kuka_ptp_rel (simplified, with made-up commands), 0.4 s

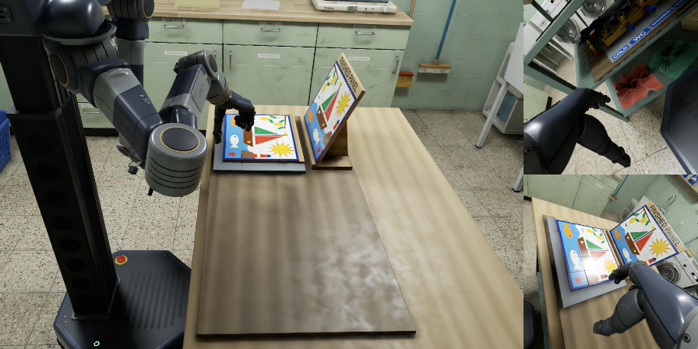R joints 46 76 -94 129 52 -67 43, 359 -45 980, 1 0 -100, 72 70 0, 83, tips 15 -2 124, 24 96 125, 6 96 125, -10 40 66, -21 39 59. L joints 72 -15 31 49 52 -60 -139, 104 289 506, 0 0 -100, -100 0 0, 96, tips 15 12 123, 21 -106 124, 4 -106 125, -13 -107 122, -28 -104 102. Torso joints 604. Base. Camera 363 -1002 1541, 7 81 -59, 100 -5 5

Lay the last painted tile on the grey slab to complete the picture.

END
